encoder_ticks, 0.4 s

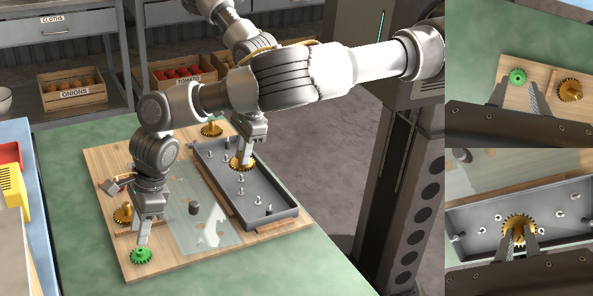R joints 93 -1 -114 113 -69 -14 18, 408 -22 95, 14 1 -99, 9 -100 0, 20. L joints 90 5 -124 51 -55 9 -31, 709 161 87, 24 3 -97, 9 -100 0, 38. Torso joints 741. Base. Camera 772 912 791, -26 -79 -56, -95 31 0
3108,2032,749,3337,1264,1886,2253,20,3075,2100,633,2625,1426,2153,1690,38,741,0,0,2048

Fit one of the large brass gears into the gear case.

3053,2026,717,3286,1286,1843,2211,0,3021,2075,613,2549,1459,2162,1667,38,741,0,0,2048
